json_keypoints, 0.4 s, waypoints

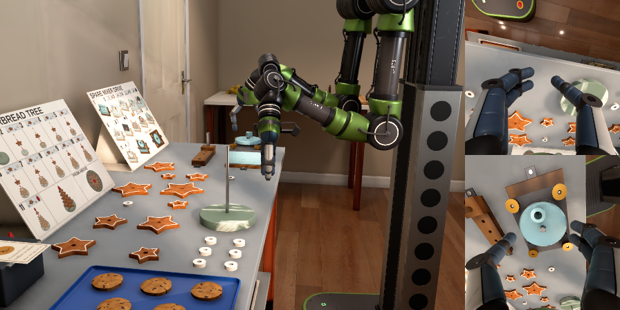R 465 -124 976, 0 -1 -100, -96 28 0, 86, tips 0 -52 146, 12 51 147, -12 51 147. L 404 325 942, 0 0 -100, 1 100 0, 27, tips 0 22 146, 12 -21 146, -12 -21 146. Base. Camera 445 1555 1302, 4 -97 -25, -100 -5 1
{"right": {"points": [465.1, -123.3, 1096.2, 515.8, -138.8, 976.3, 414.5, -109.0, 976.1], "thumb": [0.0, -51.7, 145.5], "index": [11.5, 51.3, 146.9], "middle": [-11.5, 50.7, 146.8]}, "left": {"points": [404.3, 324.5, 1062.0, 404.3, 348.1, 942.1, 403.8, 301.4, 941.9], "thumb": [0.0, 22.5, 145.7], "index": [11.5, -21.3, 146.5], "middle": [-11.5, -21.4, 146.2]}, "base": [0.0, 0.0, 0.000]}

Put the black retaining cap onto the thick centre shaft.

{"right": {"points": [443.4, -169.8, 1100.1, 476.4, -182.6, 980.1, 410.3, -157.9, 980.0], "thumb": [0.0, -32.8, 145.5], "index": [11.5, 33.0, 146.8], "middle": [-11.5, 32.1, 146.7]}, "left": {"points": [404.1, 324.2, 1062.2, 404.2, 348.0, 942.2, 403.6, 301.0, 942.1], "thumb": [0.0, 22.5, 145.5], "index": [11.5, -21.5, 146.7], "middle": [-11.5, -21.1, 146.4]}, "base": [-0.1, -0.1, 0.000]}
